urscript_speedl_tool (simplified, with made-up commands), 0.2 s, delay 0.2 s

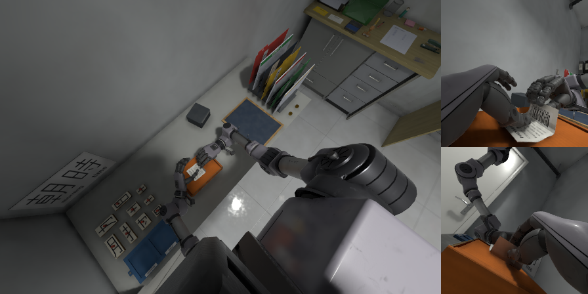R -102 792 158, -64 47 -60, -33 -88 -33, 7, tips 14 34 125, 21 57 125, 5 56 125, -11 49 121, -29 53 110. L -155 793 153, 49 37 79, 48 64 -60, 71, tips 20 -7 125, 25 -93 125, 5 -93 125, -15 -93 122, -38 -92 108. Base. Camera 901, 0 95 31, 100 0 0

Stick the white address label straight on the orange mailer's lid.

right: speedl(in_tool([-0.001, -0.023, -0.058, 0.00, 0.00, 0.00]), a=5)
right: rq_move(179)
right: set_thumb([0.003, -0.042, -0.002])
right: set_index([0.000, 0.018, -0.001])
right: set_middle([0.000, 0.023, -0.001])
right: set_ring([0.002, -0.011, -0.007])
right: set_little([-0.006, 0.025, 0.000])
left: speedl(in_tool([0.000, 0.000, 0.000, 0.00, 0.00, 0.00]), a=5)
left: rq_move(26)
left: set_thumb([-0.009, 0.012, -0.004])
left: set_index([0.000, 0.000, 0.000])
left: set_middle([0.000, 0.000, 0.000])
left: set_ring([0.000, 0.000, 0.000])
left: set_little([0.000, 0.000, 0.000])
set_base([0.000, 0.000, 0.00])
